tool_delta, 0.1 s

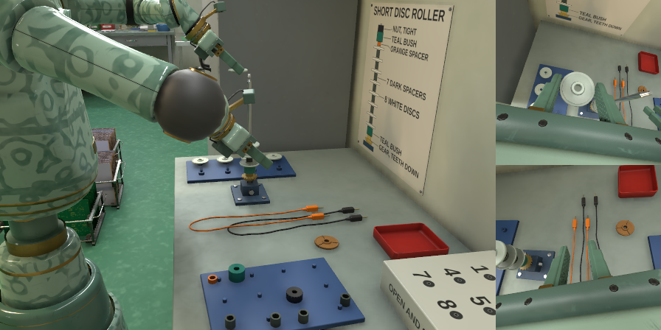R 31 338 880, 67 69 28, 39 0 -92, 28. L -28 177 1145, 72 69 10, 14 -1 -99, 51. Base. Camera 501, 0 37 93, 100 0 0

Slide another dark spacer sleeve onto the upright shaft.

R491561513491499508500 L516517467495499505496 B500500500
